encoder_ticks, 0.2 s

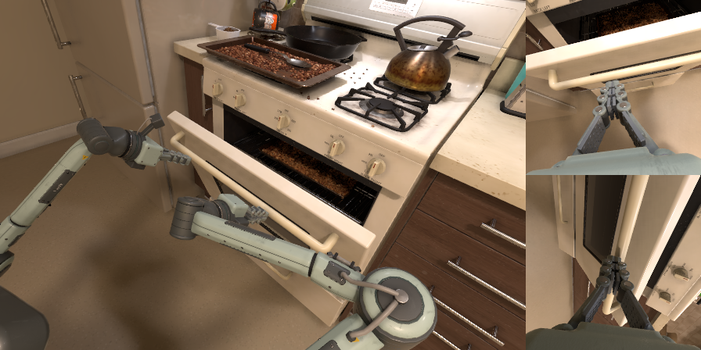R joints 123 62 -117 128 -129 101 16, 547 -377 704, 56 -61 -56, 39 -41 83, 0. L joints 71 -2 -41 79 -138 80 11, 701 -166 753, 56 -55 -61, -70 -71 0, 0. Torso joints 30. Camera 78 -314 1220, 77 -9 -63, -5 -100 9
3448,2756,716,3506,576,3201,2234,0,2859,2023,1584,2949,480,2955,2173,0,30

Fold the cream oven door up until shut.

3457,2772,724,3429,577,3155,2156,0,2860,2022,1583,2946,481,2955,2172,0,29
